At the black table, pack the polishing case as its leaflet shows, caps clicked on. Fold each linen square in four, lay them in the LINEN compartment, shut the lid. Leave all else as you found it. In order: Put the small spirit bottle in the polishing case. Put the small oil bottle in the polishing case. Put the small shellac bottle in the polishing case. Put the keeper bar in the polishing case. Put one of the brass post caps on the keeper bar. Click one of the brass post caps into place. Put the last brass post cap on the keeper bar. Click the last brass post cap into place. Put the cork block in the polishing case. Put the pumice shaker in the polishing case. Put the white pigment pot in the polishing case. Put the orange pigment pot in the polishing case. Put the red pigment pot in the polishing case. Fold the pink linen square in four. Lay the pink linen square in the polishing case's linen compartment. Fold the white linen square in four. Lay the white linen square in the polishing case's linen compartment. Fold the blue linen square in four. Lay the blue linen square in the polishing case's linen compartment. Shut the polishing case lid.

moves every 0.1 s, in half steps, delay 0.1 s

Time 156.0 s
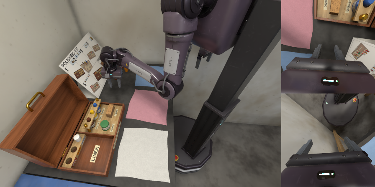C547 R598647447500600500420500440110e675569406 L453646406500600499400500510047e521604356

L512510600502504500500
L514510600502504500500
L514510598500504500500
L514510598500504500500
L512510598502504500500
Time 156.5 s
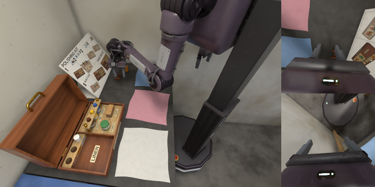C547 R598647447500600500420500440110e675569407 L457649433500600499401500513047e513604371

L512510598502504500500
L512510598
L512508596500504500500
L512508586
L509506574502504502500
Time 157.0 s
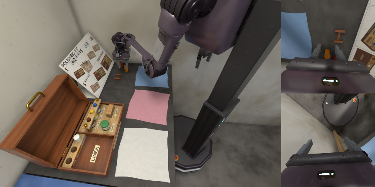C547 R598647448500600500420500440110e675569407 L459652458500600499401501516047e510601388

L507504554
L507502536
L504502518
hold
hold
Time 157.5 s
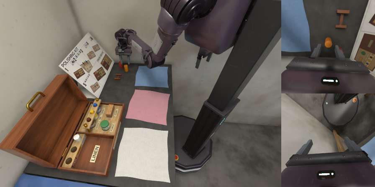C547 R598647448500600500420500440110e675569407 L461654472500600500402500518047e510597399

hold
hold
hold
L498500496
hold
hold
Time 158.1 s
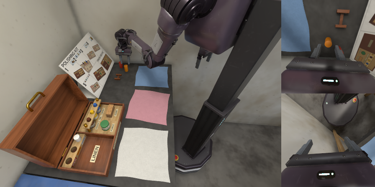C547 R598647448500600500420500440110e675569407 L461654472500600500402500518047e510597399

hold
L500504498
L500510498500500500497
L500516498
L500522498
L502524498e508494516
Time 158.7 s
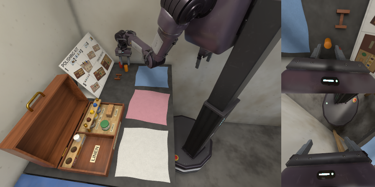C547 R598647448500600500420500440110e675569407 L461657471500600500402500518047e511597400

L502524498500502498500e508494516
L500518498
L500510496
hold
L502500498
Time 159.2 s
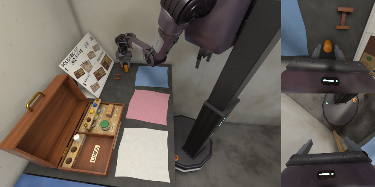C547 R598647448500600500420500440110e675569407 L461662471501600499402501519044e512596402

hold
hold
L500498498502500500460
L500498498502500500460
L500498498500500500460
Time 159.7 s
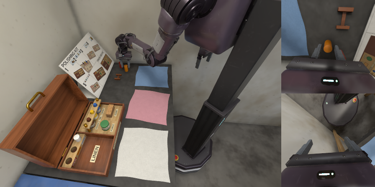C547 R598647448500600500420500440110e675569407 L461662471501600500402501519044e513596402

hold
hold
L502498498500500500467
hold
hold
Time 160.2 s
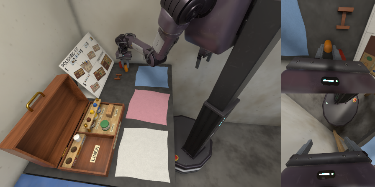C547 R598647448500600500420500440110e675569407 L461662471501600500402501519028e512596402

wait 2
L500478494
L500456488
L500444474500498500500
L499442458
L497456434
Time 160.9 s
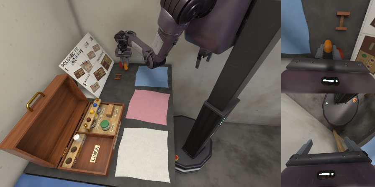C547 R598647448500600500420500440110e675569407 L461655469500600500402500518027e511598397

L492474412500498500500
L490486402500496500500
L490490400
L490492400500498500500
L490492402498496500500e509506432
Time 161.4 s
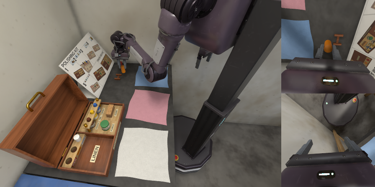C547 R598647447500600500420500440110e675569406 L458647443500600501401500516027e512604373

L492490402498496500500e511502436
L492490402e519502440
L490492402500498500500e527500446
L490492402500496500500
L492492402
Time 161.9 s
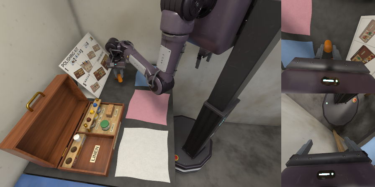C547 R598646447500600500420500440110e675569406 L455645417500600501401500513027e518604357

L492492402498496500500
L492490402
L492490402500496500500
L490492402
L488494404498498500500e522496488
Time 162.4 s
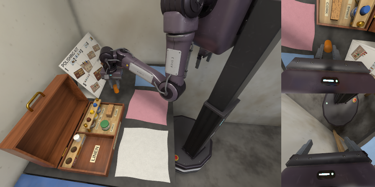C547 R598647447500600500420500440110e675569406 L453642390500600501400500510027e529603351

L482496404498496500500e512498492
L478498404e508500502
L476498406500496502500e500502508
L474498406498496502500e492502508
L474500404498496500500
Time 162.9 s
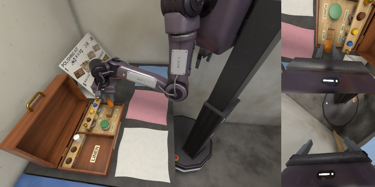C547 R598647447500600500420500440110e675569406 L447642363500600501400500506027e530603352

L474498406
L474498406500496500500
L474498406
L474498406498496502500
L474498406498496502500
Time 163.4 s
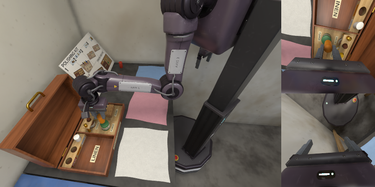C547 R598646447500600500420500440110e675569406 L439642337500600501400500504027e521604354

L470498411498496500500
L464500417498496500500
L449504435
L431506455
L413510472
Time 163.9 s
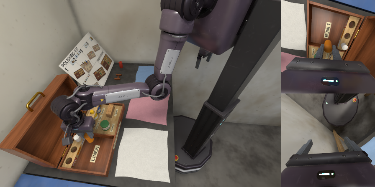C547 R598646447500600500420500440110e674569406 L428643316500600500400500500027e504599352

L408514482
L424518489
L448522495
L476526498
L494526500
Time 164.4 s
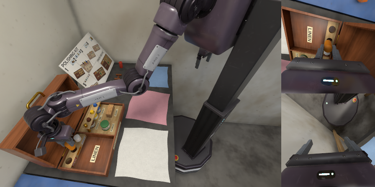C547 R598646447500600500420500440110e674569406 L409648312500600500400500500027e488592352

L502516502e490496506
hold
hold
hold
hold
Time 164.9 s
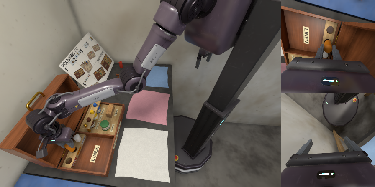C547 R598646447500600500420500440110e674569406 L408652312500600500400500500027e486591353

hold
L506496502
hold
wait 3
L502500500
L502504500
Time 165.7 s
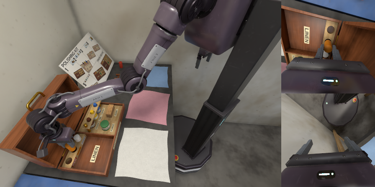C547 R598646447500600500420500440110e674569406 L408652312500600500400500500027e486591353

L502506500
L504506500
L504506500
L502506500
L502506500
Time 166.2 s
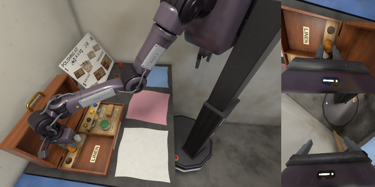C547 R598646447500600500420500440110e674569406 L408654312500600500400500501027e486591354

L502506500
L502506502
L502506500
L502506500
L502506500
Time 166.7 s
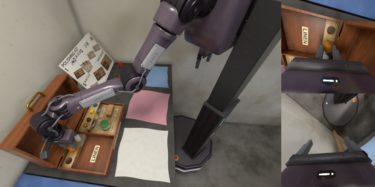C547 R598646447500600500420500440110e674569406 L408656312500600500400500500027e485591354

L504506500
L504506500
L502506500
L502506500
L502506500
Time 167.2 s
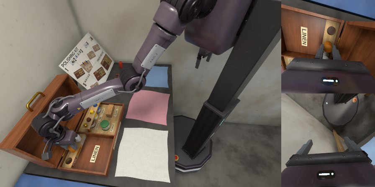C547 R598646447500600500420500440110e674569406 L408659312500600500400500500027e485591354

L502506500
L502504500
L504504500
L504502500
hold
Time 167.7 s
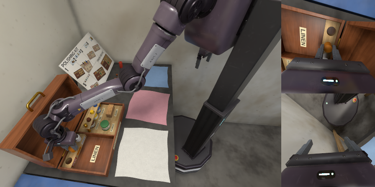C547 R598646447500600500420500440110e674569406 L408660312500600500400500500027e485590355

hold
L502500500500500500511
hold
hold
hold
hold
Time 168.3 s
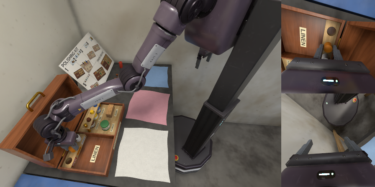C547 R598647447500600500420500440110e675569406 L408660312499600500400499500039e485591355

hold
hold
L502478500
L504454502
L516436504
L532432509
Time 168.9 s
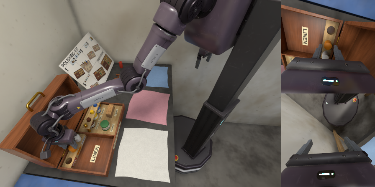C547 R598646447500600500420500440110e674569406 L409652312499600500400499500038e488592354

L558446519
L580466527
L589478532
L585484540e582524495
L565492559502500498500e570518499
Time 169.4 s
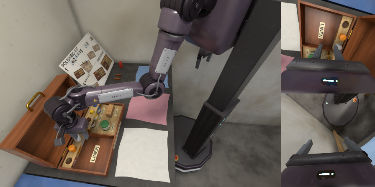C547 R598646447500600500420500440110e674569406 L429643320499600499400499500038e509601352

L545498577502502498500e556514505
L532502589e548508505
L526502598500504500503
L524504598
L524504598502504498504
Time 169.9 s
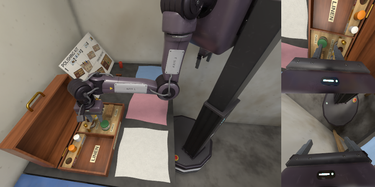C547 R598646447500600500420500440110e675569407 L437643342499600499400499503038e520603354

L522502598
L522502598500502500500
L522502598500502500500e508500492
L522502598502504500500e500500494
L522504596502504500500
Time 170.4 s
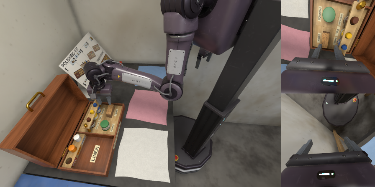C547 R598647447500600500420500440110e675569407 L443644369500600499400500505042e526604353

L522502596502504500503
L522502598
L522502598500502500500
L518504596500502500500
L514504598502504500500
